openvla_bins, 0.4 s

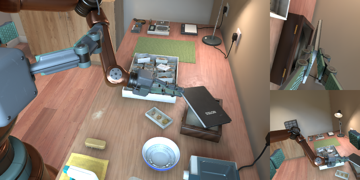R -124 -92 350, 24 -56 79, 97 10 -23, 138. L 176 6 916, 96 22 17, 28 -70 -66, 11. Camera 1379, 1 -77 -64

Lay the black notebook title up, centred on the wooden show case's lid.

128 128 128 128 128 128 255 128 128 128 128 128 128 0
